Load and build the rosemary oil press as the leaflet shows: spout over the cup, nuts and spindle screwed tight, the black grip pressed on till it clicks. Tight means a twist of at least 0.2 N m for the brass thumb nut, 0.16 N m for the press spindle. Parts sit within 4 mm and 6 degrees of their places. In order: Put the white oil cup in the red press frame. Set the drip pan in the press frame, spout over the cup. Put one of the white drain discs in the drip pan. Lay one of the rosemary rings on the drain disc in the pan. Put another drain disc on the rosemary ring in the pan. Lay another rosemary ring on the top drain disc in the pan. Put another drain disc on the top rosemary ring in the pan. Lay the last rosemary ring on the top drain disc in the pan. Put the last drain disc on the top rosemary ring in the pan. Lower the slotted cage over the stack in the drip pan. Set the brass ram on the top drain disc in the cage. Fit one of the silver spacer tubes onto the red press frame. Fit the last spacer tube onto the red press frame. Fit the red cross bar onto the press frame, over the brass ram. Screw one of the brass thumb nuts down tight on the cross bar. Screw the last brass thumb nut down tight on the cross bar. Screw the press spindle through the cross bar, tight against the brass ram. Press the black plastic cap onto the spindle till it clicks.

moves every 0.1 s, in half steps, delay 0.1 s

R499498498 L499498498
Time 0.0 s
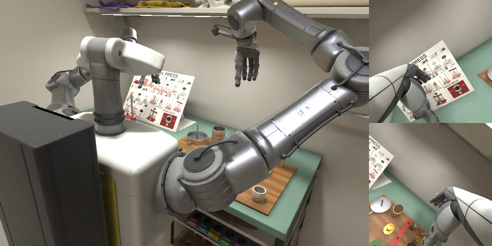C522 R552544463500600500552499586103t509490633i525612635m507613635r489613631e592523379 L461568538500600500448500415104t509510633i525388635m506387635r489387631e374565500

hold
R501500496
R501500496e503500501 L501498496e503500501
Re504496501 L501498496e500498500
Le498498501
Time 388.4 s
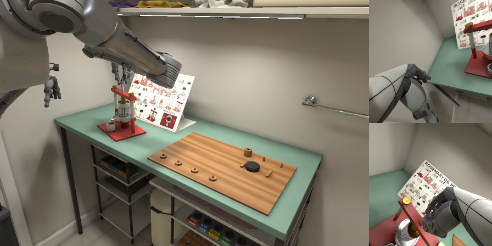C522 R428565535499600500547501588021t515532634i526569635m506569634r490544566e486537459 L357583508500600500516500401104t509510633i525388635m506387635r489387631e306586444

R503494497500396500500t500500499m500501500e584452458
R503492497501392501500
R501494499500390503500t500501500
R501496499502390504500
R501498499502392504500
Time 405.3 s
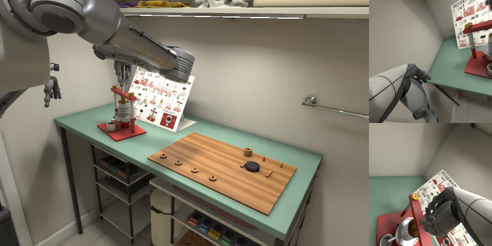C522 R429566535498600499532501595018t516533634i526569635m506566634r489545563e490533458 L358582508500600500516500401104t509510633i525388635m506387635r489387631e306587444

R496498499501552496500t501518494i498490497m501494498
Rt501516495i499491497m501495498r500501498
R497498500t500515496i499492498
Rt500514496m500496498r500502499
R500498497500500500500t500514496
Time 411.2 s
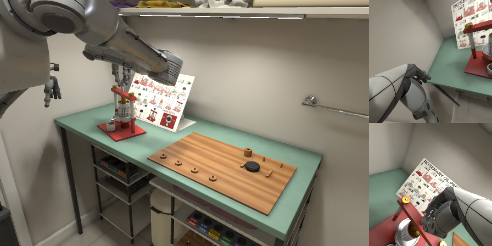C522 R429567535500600500553500585019t516532634i525568635m507567634r489545561e484536461 L358583508500600500516500401104t509510633i525388635m506387635r489387631e306587444

R499498499500496500500t500502500i500499500m500499500r500499500
R499498499500482500500t500499500i500501500m500501500
R499496499500446500500
R499494499500410500500t500499500i500501500m500501500e573458464
R501494496500394500500m500501500
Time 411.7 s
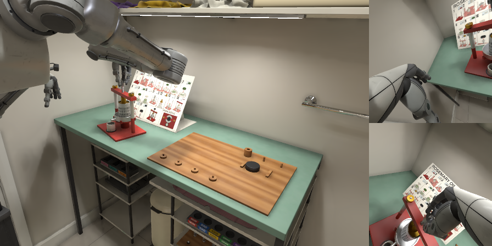C522 R428567536500600500528500596023t515530634i526569635m507569635r489545561e488534459 L357583508500600500516500401104t509510633i525388635m506387635r489387631e306587444

R503494494500392503500t500499500i500502500
R501496496500390503500
R501496499500390503500
R503498500499394504500m500500499
R501498501499404504500t500503500i500498500m500501500r500499511
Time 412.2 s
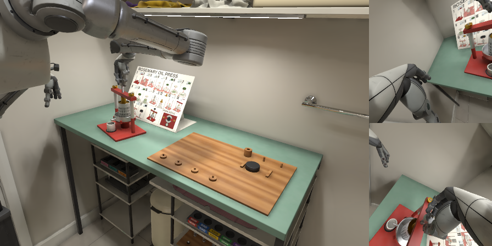C522 R429567535502600499427502569026t515529634i526571635m507571635r489545561e505513454 L358583508500600500516500401104t509510633i525388635m506387635r489387631e306587444

R499498499502444504500t500504499i500499500m500500501
R497498497500490503500t501510498i499496499m500496500r500500507
R500500497499544501500t502518495i499492498m500492498r500501498e502546480
R498500496500586500500t502522493i499490497m500490496
R497500494500606500500t502521493i499490497r500500497e485584478
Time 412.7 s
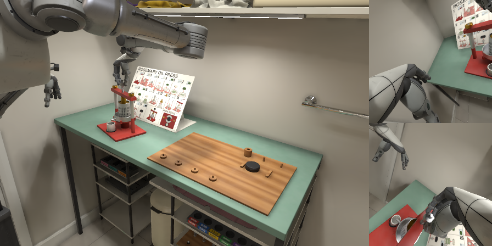C522 R429567536501600499433501574019t516534634i526570635m507568635r489544568e505516452 L358583508500600500516500401104t509510633i525388635m506387635r489387631e306587444

R496500496500610500500t501520494i498489497r500500497
R494500497501610499500t501518494
R494500500501610499500t501517495i498490497r500501497
R496500499501610499500t501515496i499491498m499494498r500501497e426536549
R496500499500602497500t501511497i499494499m500496499r500500498
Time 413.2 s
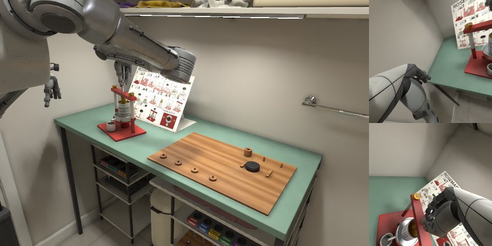C522 R429567535498600499517501599019t516533634i526569635m507568634r489545564e495532454 L358583508500600500516500401104t509510633i525388635m506387635r489387631e306587444

R497498500501560496500t500504499i499498500m500499500r500499501
R497498500500512497500t500501500i499501500m500501500r500499502
R500496497500456497500t500500499i500502500e536474485
R500496497499414499500i500502500m500501500
R503494497500394500500t500500499i500502500m501501500
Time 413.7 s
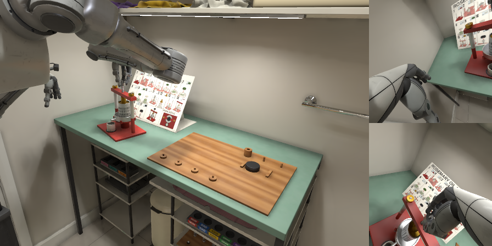C522 R428567536501600499521501598023t515531634i526570635m506570635r489544565e492531457 L357583508500600500516500401104t509510633i525388635m506387635r489387631e306586444

R503494497500390503500
R503494497500390503500m500501499
R501496499500392503500
R501498499500394503500
R501500499502400504500
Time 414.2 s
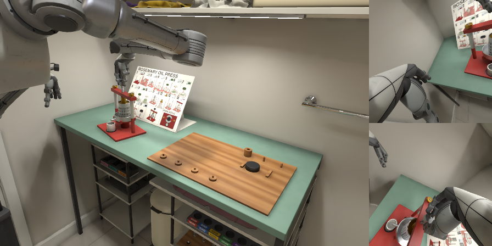C522 R429567535502600499429502570024t515531633i525571635m507571634r489544565e505513453 L358583508500600500516500401104t509510633i525388635m506387635r489387631e306586444

R500496500500434506500m500499501
Rm500499500
hold
R500498497500500500500
hold
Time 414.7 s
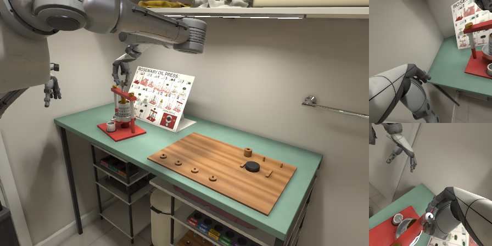C522 R429567535500600500412500547024t515531633i525572635m507571634r489544565e504509456 L358583508500600500516500401104t509510633i525388635m506387635r489387631e306586444

Rt500499501i500498500m500501501r500499507
R499500499500504500500t500502501i500495500m500497501
R497500497500510500500t500503501i500495500
R500500497500524500500t501505500i500499500m500495500
R500500497500540500500t500502500i500498500m500499500
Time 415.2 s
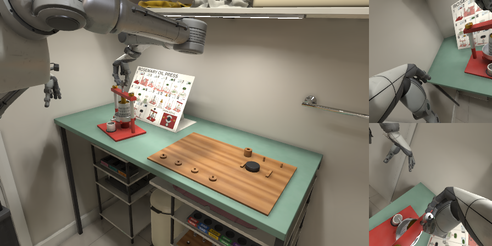C522 R429567536500600500416500554021t515531635i526569636m507569636r489543572e504509455 L357583508500600500516500401104t509510633i525388635m506387635r489387631e306586444

R498500496500550500500t501513497i499493498m500495498r500501499
R498500496501552499500t503525491i498486495m499489495r500500497
R500500497501552499500t504535485i497482493m499484492
R497500497500552500500t504533486r500500497
R497500497500552500500t504533486i496481493m500484493r500500497
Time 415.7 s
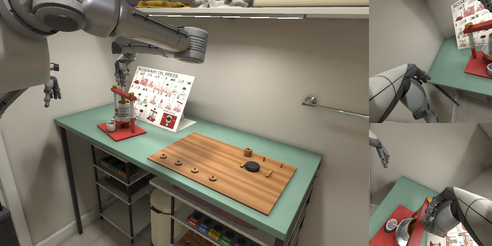C522 R429567535500600499450501586017t516534634i527568635m506567635r489543569e504517452 L358583508500600500516500401104t509510633i525388635m506387635r489387631e306586444

R497500497501550499500t504533486r500500497
R499498499500494500500t503533486r500500497
Rt504533486r500501497
Rt504533486r500501497
Rt504533486r500501497
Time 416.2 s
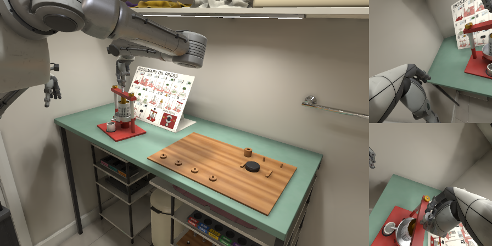C522 R429567536500600499456501590017t516534634i527568636m507567635r489544564e504519452 L358583508500600500516500401104t509510633i525388635m506387635r489387631e306586444

Rt504533486r500501497
Rt504533486
R497498497500502500500t504533486r500501499
R496498496501508499500t504533486m499485494r500502499
R494500497501524499500t504533486
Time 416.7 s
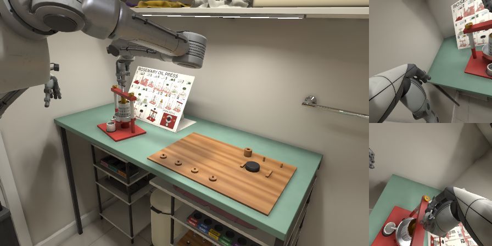C522 R429567535500600500458500591017t516534634i527568635m507567635r489546561e504520452 L358583508500600500516500401104t509510633i525388635m506387635r489387631e306586444

R496500499500540500500t504533486
R496500499500550500500t504533486
R496500499501554499500t504533486
R499500499500554497500t504533486m499484493
R499500499499554499500t504534485i496484494m499484492
